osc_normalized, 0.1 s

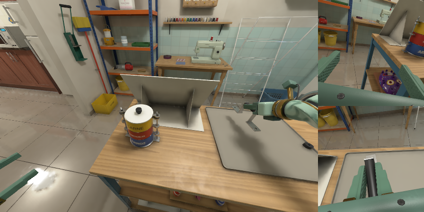R 706 -260 138, 77 29 -57, 36 -93 1, 17. L 222 502 76, 99 -15 -7, -15 -99 -2, 110. Base. Head 18 38. Camera 211 26 447, 75 24 -62, 30 -95 0

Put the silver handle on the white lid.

[-0.087, 0.099, 0.069, -0.002, -0.002, 0.087, 1.00, 0.000, 0.000, 0.000, 0.000, 0.000, 0.000, -1.00, 0.000, 0.000, 0.000, 0.000, 0.000]
